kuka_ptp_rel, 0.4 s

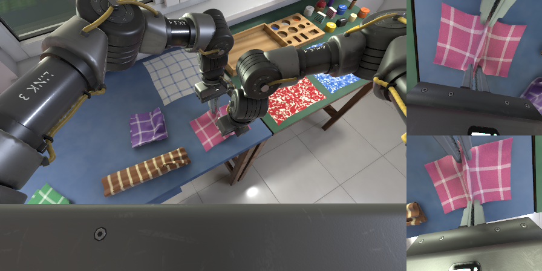R joints 82 17 -106 114 -71 -26 158, 447 -87 824, 20 11 -97, 46 -89 -1, 4. L joints 88 -11 -117 57 -64 21 10, 537 -41 824, -14 -8 -99, -46 89 -1, 8. Torso joints 736. Base. Head 0 62. Camera 115 0 1413, 47 0 -88, 0 -100 0

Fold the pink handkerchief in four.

R: PTP_REL {A1 2.34, A2 0.14, A3 0.41, A4 1.76, A5 -0.61, A6 2.04, A7 0.61}
R: GRIP(0.0)
L: PTP_REL {A1 1.78, A2 1.41, A3 1.89, A4 3.05, A5 -1.18, A6 -0.85, A7 2.01}
L: GRIP(4.9)
